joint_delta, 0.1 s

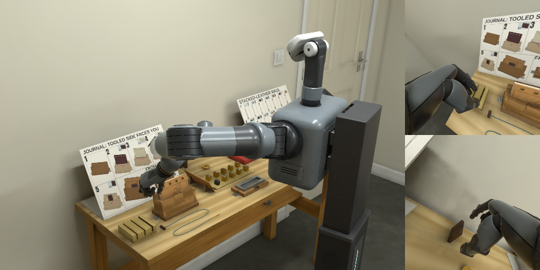R joints 38 27 -38 61 -6 -56 68, 750 -285 101, 20 -19 -96, 88 -39 26, 44, tips 17 5 124, 27 87 125, 6 44 75, -13 40 67. L joints 81 87 -99 117 -127 44 -70, 531 234 188, 13 -37 -92, -83 -54 10, 16, tips 16 -30 124, 25 -63 125, 6 -63 125, -13 -41 66. Torso joints 720. Base. Camera -459 1385 1058, 51 -76 -39, -83 -56 1

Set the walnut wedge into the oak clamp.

R506496498484500508502500t500500500i501500500m500501500r500500500 L500499500499501500499501t500500500i500500500m500500500r500500500 B500500500
